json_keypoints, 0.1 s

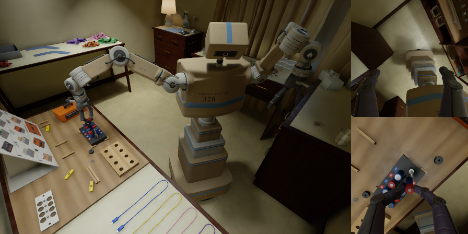R 12 -761 902, -1 -1 -100, -93 37 1, 12, tips 0 -14 145, 0 14 146. L 370 173 1113, 0 0 -100, 0 -100 0, 126, tips 0 75 146, 0 -74 147. Base. Camera 867 -479 1556, -74 21 -64, 25 97 2
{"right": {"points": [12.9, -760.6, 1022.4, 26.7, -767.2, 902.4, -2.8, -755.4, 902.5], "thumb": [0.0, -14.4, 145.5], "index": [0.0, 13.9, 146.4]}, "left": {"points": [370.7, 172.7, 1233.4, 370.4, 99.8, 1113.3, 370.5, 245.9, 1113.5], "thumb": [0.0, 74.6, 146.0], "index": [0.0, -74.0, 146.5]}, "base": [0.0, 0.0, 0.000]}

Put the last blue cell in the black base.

{"right": {"points": [13.0, -760.0, 1014.1, 21.4, -765.0, 894.1, 2.9, -757.6, 894.2], "thumb": [0.0, 3.7, 136.6], "index": [0.0, -14.5, 131.4]}, "left": {"points": [370.8, 172.9, 1233.3, 370.7, 99.9, 1113.3, 370.7, 246.0, 1113.4]}}
